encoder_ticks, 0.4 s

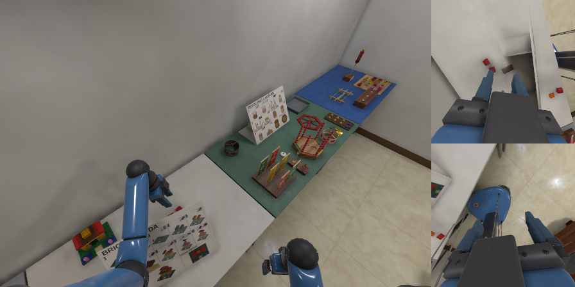R joints 2 -33 136 0 -103 0, 232 -221 252, 0 0 -100, -3 -100 0, 94. L joints 8 10 98 19 -111 -84, 488 205 266, -2 -31 -95, -99 -12 6, 42. Torso joints 840. Base. Camera 110 1 1025, 68 0 -73, 0 -100 0
2071,1673,3597,2047,876,2044,94,2138,2166,3163,2261,787,1091,42,840,0,0,2048

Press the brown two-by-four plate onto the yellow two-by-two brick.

2071,1672,3597,2047,876,2044,94,2122,2188,3112,2476,771,1455,46,840,0,0,2048
